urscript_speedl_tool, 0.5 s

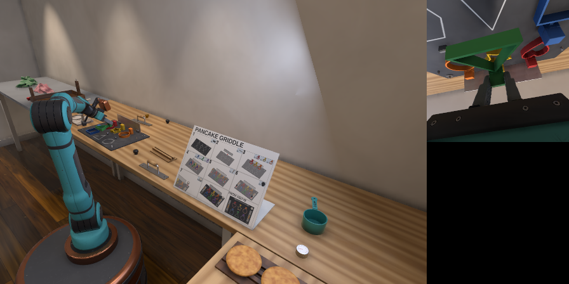R -659 605 1517, 44 69 58, -80 0 60, 25. Base. Camera 695, 1 43 90, 100 -3 0

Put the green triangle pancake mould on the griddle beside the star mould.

speedl(in_tool([0.044, 0.007, 0.017, 0.03, 0.01, 0.03]), a=5)
rq_move(219)
set_base([0.000, 0.000, 0.000])
